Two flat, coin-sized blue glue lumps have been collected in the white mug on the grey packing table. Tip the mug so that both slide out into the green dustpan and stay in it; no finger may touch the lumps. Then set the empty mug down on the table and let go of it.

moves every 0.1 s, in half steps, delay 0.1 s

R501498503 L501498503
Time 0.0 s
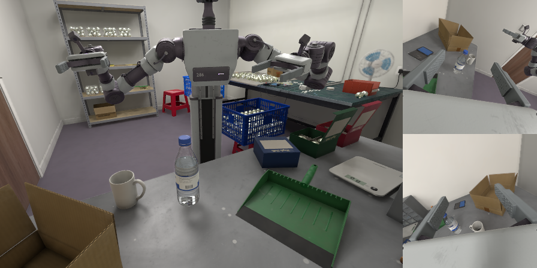C524 R414507392532508406406508468104e383547499 L551517405416518448445484582104e641532490

R504514499505498504500
R508538494511492510500
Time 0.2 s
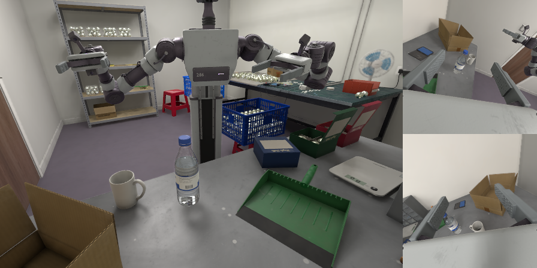C524 R414508392533509406406508468104e383546499 L551517405416518448445484582104e641532489

R515568488516488514500
R518594485518486515500
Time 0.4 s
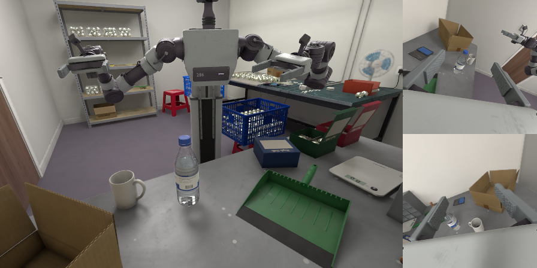C524 R416514390536516408407505464104e382545499 L551517405416518448445484582104e641532489

R519610483520486515500
R517614482520486515500
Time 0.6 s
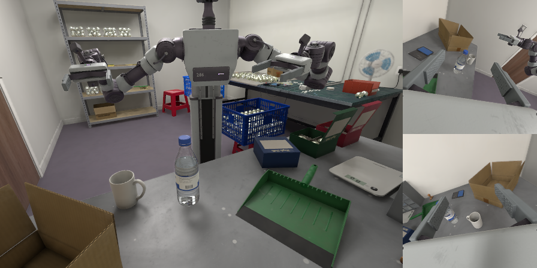C524 R418526388539524411408503460104e383545499 L551517405416518448445484582104e641532489

R516614484520484515500
R515616486520484515500
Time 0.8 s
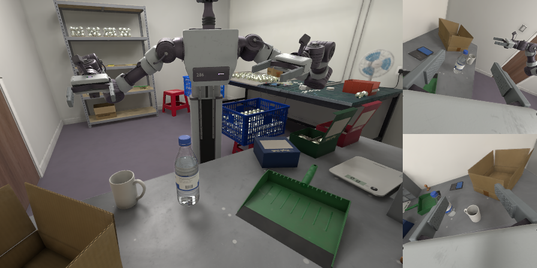C524 R419537386543532415411501455104e383545498 L551517405416518448445484582104e641532489

R515616486520484515500
R515616486518484515500
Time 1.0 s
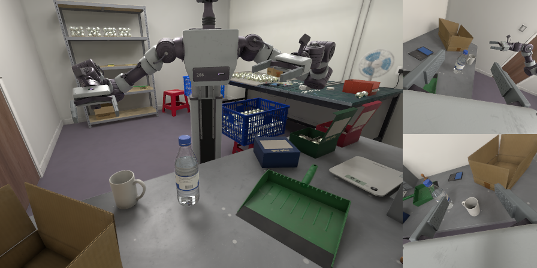C524 R421550384546540421413500450104e382545497 L551517405416518448445484582104e641532489

R513612487518484515500
R515614488520484515500e504496459
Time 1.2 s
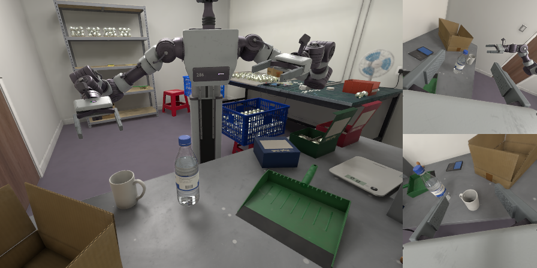C524 R422561383548547426417499445104e382544494 L551517405416518448445484582104e641532489

R515606486519484513500e507498449
R517600487519482513500e510498442
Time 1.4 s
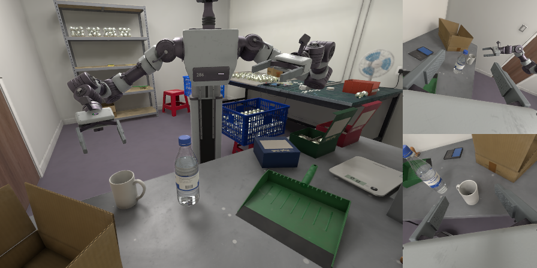C524 R424573381550554432420499440104e383544489 L551517405416518448445484582104e641532490

R517580489517484512500e510496440
R517554489515486512500e511494443
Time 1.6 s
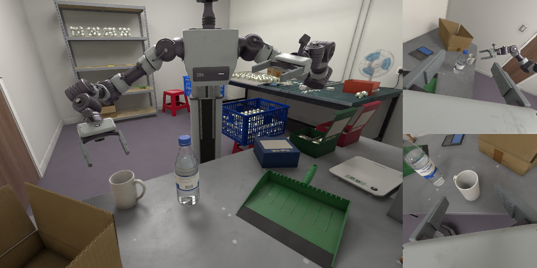C524 R425582380551561439424499435104e384544483 L551517405416518448445484582104e641532490

R511528493510490508500
hold
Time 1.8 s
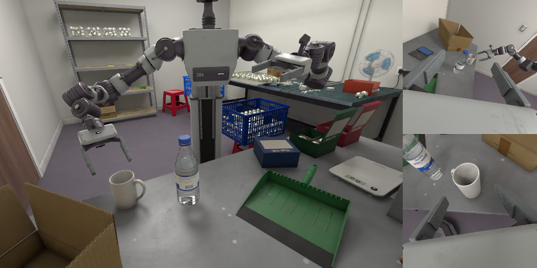C524 R427585378552564444426500432104e385543479 L551517405416518448445484582104e641532490

hold
hold
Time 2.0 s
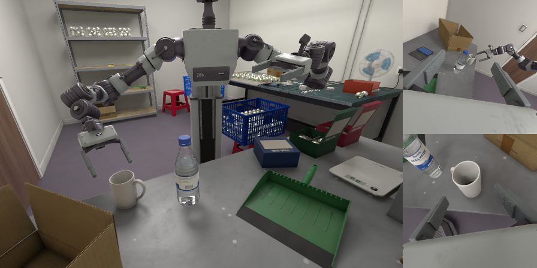C524 R427586378552565444427500432104e385543478 L551517405416518448445484582104e641532490

hold
hold
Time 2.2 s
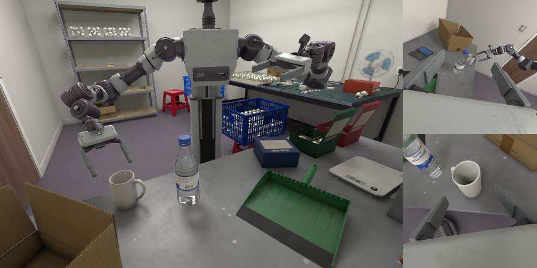C524 R427586378552565444427500432104e385543478 L551517405416518448445484582104e641532490

hold
R504498501
R503496503
hold
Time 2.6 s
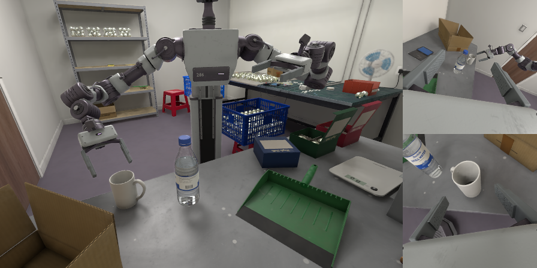C524 R427586378552565444427500432104e385543478 L551517405416518448445484582104e641532490

hold
hold
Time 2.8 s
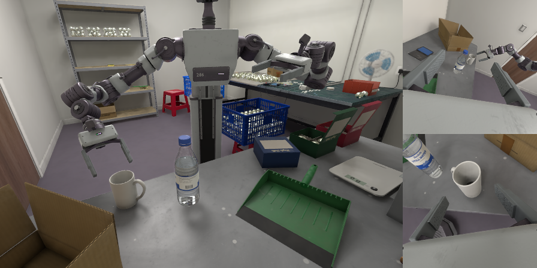C524 R427585379552565444427500432104e385543478 L551517405416518448445484582104e641532490

R510512489
R519528475500498500500
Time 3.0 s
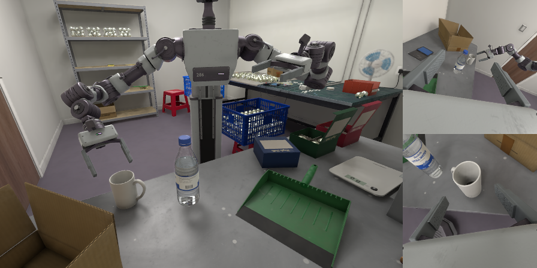C524 R427586378552565444427500432104e385543478 L551517405416518448445484582104e641532490

R529540466
R533542465501498503500
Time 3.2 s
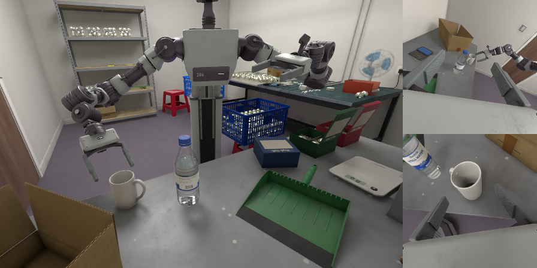C524 R430590374553565445427500431104e388546474 L551517405416518448445484582104e641532490

R537542466501498503500
R537540466500498500486
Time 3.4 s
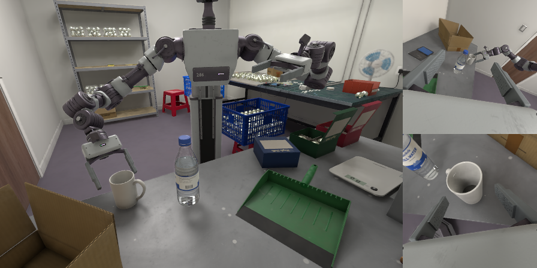C524 R434595370552566446428500431104e392548470 L551517405416518448445484582104e641532490

R535538467
R529532472
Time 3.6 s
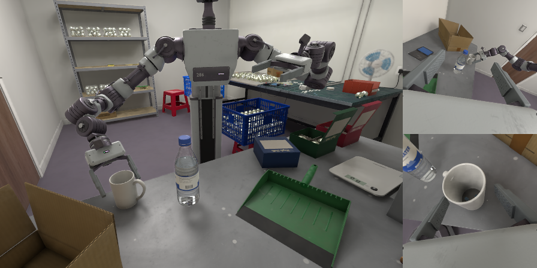C524 R437599367553565446429501430095e395550466 L551517405416518448445484582104e641532490

R521522482
R514514490499500502471
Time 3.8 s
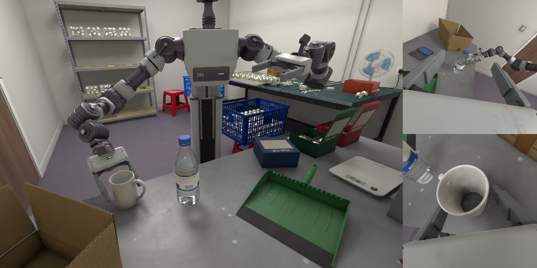C524 R440602364553565446428501430090e398551464 L551517405416518448445484582104e641532490

R506508496
hold
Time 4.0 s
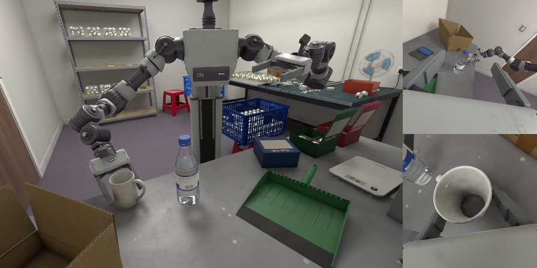C524 R440603364553566446429500430078e398552463 L551517405416518448445484582104e641532490

R502500501
hold
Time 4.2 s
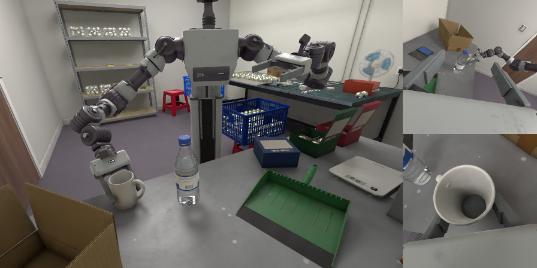C524 R440603364553566446429500430071e399552463 L551517405416518448445484582104e641532490

hold
R502482501
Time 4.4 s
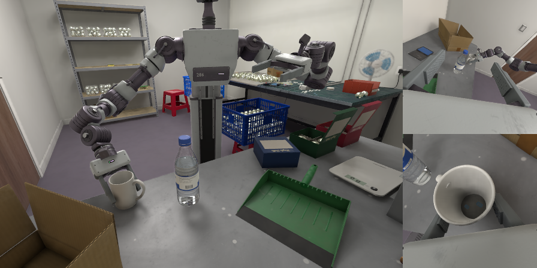C524 R440603364553566446429500430071e399552463 L551517405416518448445484582104e641532490

R507464498498500499500
R515434488492496504500
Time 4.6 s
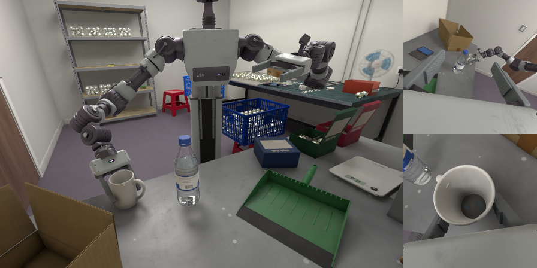C524 R441601363552566446428500430071e398551463 L551517405416518448445484582104e641532490

R527412484487492508500e500486481
R538396477482490511500
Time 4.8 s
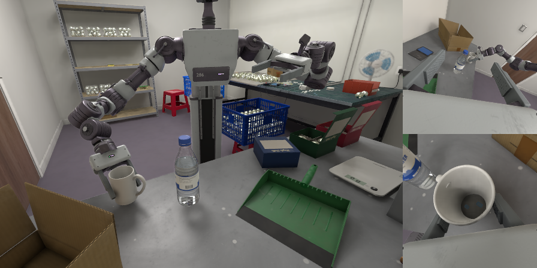C524 R443593361552565445430495428070e398549461 L551517405416518448445484582104e641532490

R550394473482490511500
R557394469482490511500
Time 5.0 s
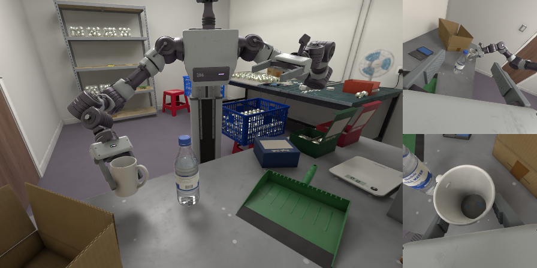C524 R448583358551564442433487427070e398547458 L551517405416518448445484582104e641532490

R562398467482490511500
R569404467482490511500
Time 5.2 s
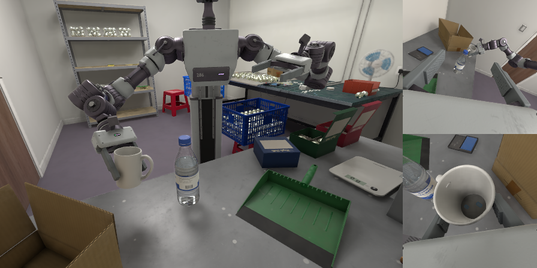C524 R454573355551562440436480425070e400545453 L551517405416518448445484582104e641532490

R576406465482492511500
R579412466483492513500
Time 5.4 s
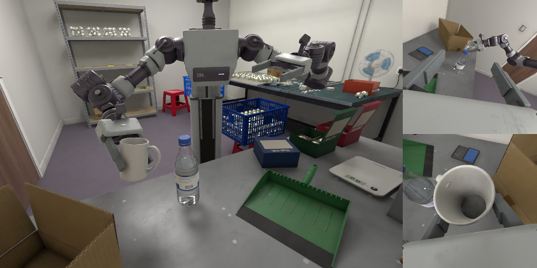C524 R461564351550561438440473425070e403542447 L551517405416518448445484582104e641532490

R586420466483492513500e559478434
R592428466481492512500
